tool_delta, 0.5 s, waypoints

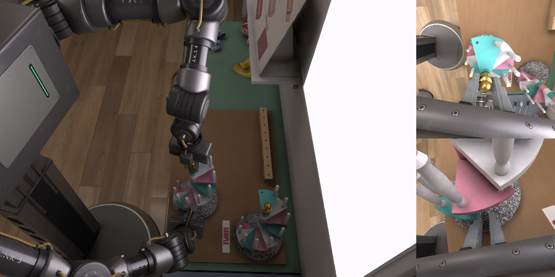R -64 1105 445, 12 71 69, 99 0 -16, 14. L -54 883 511, 0 100 0, 95 0 -32, 23. Base. Camera 1140, -1 82 57, 100 1 0

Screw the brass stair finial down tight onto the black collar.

R495499505500499500500 L499501501500499560512 B500500500
